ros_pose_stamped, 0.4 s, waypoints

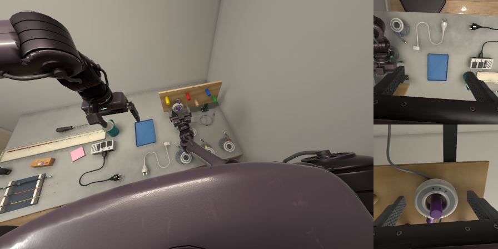R 631 -63 969, 100 6 0, -6 100 -5, 110. L 408 176 1243, 0 0 -100, 0 100 0, 110. Camera 121 -12 1639, 49 -10 -87, -21 -98 0
right_pose: {position: {x: 0.6310, y: -0.0627, z: 0.9689}, orientation: {x: -0.038, y: 0.706, z: 0.004, w: 0.707}}
right_gripper: {position: 0.1100}
left_pose: {position: {x: 0.4081, y: 0.1765, z: 1.2430}, orientation: {x: 0.000, y: -1.000, z: 0.001, w: 0.001}}
left_gripper: {position: 0.1100}

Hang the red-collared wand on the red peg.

right_pose: {position: {x: 0.5457, y: -0.0747, z: 0.9674}, orientation: {x: -0.033, y: 0.720, z: 0.000, w: 0.694}}
right_gripper: {position: 0.0930}
left_pose: {position: {x: 0.4077, y: 0.1763, z: 1.2432}, orientation: {x: 0.001, y: -1.000, z: 0.001, w: 0.001}}
